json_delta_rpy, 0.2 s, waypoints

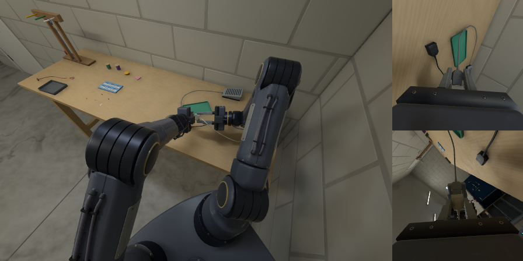R 452 -307 135, 62 78 -10, -53 32 -79, 29. L 498 -285 114, 52 -62 -59, 52 -32 79, 27. Camera 36 -41 690, 51 -31 -80, -51 -86 0

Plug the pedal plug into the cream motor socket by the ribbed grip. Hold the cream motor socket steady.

{"right": {"position": {"x": 0.3, "y": 0.2, "z": -0.1}, "grip": 0.00}, "left": {"position": {"x": -3.1, "y": 0.0, "z": 2.1}, "rotation": {"roll": -0.3, "pitch": 0.4, "yaw": 0.3}, "grip": 0.00}}
